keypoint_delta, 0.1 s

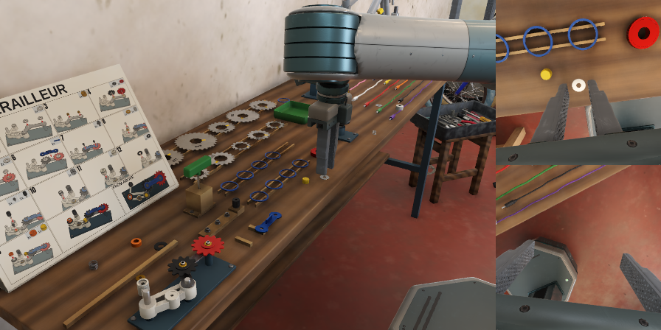R 714 315 1544, 0 100 0, 93 0 37, 128. L 182 512 978, 0 100 0, 56 0 83, 29. Base. Camera 1323, 0 46 89, 100 0 0

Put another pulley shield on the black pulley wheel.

R500500500500500500500500500 L500514500501499500501499500 B500500500
